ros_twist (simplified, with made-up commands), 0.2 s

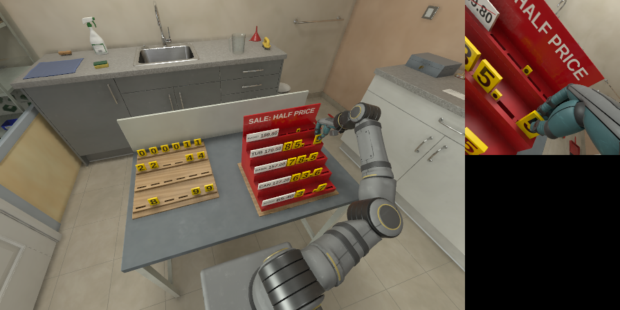R 491 -388 191, 7 -2 -100, 100 3 7, 2, tips 12 32 105, 18 48 106, 3 47 106. Base. Head -17 46. Camera 17 134 698, 67 -20 -72, -28 -96 0

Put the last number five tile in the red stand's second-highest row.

twist: {linear: {x: 0.000, y: 0.000, z: -0.008}, angular: {x: 0.00, y: 0.00, z: 0.00}}
gripper: {position: 0.000}
thumb: {thumb_x: 0.000, thumb_y: 0.000, thumb_z: 0.000}
index: {index_x: 0.000, index_y: 0.000, index_z: 0.000}
middle: {middle_x: 0.000, middle_y: 0.000, middle_z: 0.000}
cmd_vel: {linear: {x: 0.000, y: 0.000}, angular: {z: 0.00}}
head: {pan: 0.00, tilt: 0.00}
